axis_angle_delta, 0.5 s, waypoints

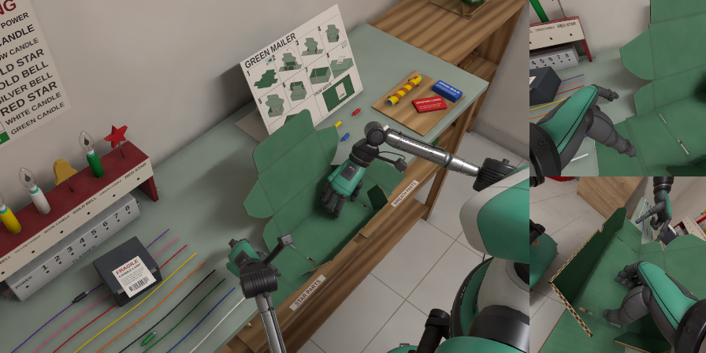R 468 -248 18, 1 0 -100, 25 97 1, 62, tips 17 8 125, 21 85 126, 4 85 126, -13 86 122, -28 87 109. L 571 30 52, -9 -50 -86, -97 22 -2, 96, tips 15 12 123, 24 -103 125, 6 -106 125, -10 -40 70, -21 -38 64. Base. Camera 221 587 1142, 33 -55 -76, -86 -51 0

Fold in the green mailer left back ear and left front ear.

right position: -0.2 -0.2 -1.3; rotation: -0.62 0.78 -0.08 1.3; gripper: 6.3; thumb: 0.0 0.1 0.0; index: -0.1 0.2 0.0; middle: 0.1 0.1 0.1; ring: 0.0 0.0 0.0; little: 0.0 0.1 0.0
left position: -1.3 -4.2 -1.7; rotation: 0.93 0.29 0.23 2.3; gripper: 7.9; thumb: 0.0 -1.1 0.2; index: 0.0 1.1 0.0; middle: 0.0 1.5 0.0; ring: 0.0 -0.1 -0.4; little: 0.0 -0.1 -0.4
base: 0.0 0.0 0.0
